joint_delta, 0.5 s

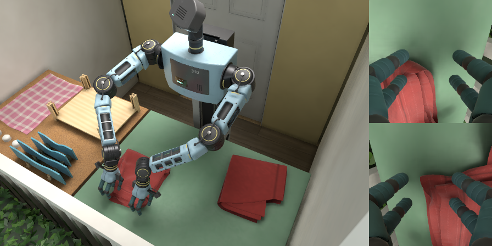R joints 77 26 -108 68 -110 51 54, 612 -157 46, 34 0 -94, -94 -1 -34, 51, tips 19 -34 131, 19 33 131, -19 33 131, -19 -33 131. L joints 68 3 -92 50 -123 62 57, 607 15 45, 33 0 -94, 94 1 33, 51, tips 19 34 131, 19 -33 131, -19 -40 130, -19 34 131. Torso joints 743. Base. Camera 1015 568 1282, -55 -38 -74, -51 86 -6

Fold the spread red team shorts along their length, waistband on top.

R585571499661474554577513t500493500i500507500m500507500r500493500 L563593511701486582581513t500507500i500493500m500500501r500507500 T501 B500500500
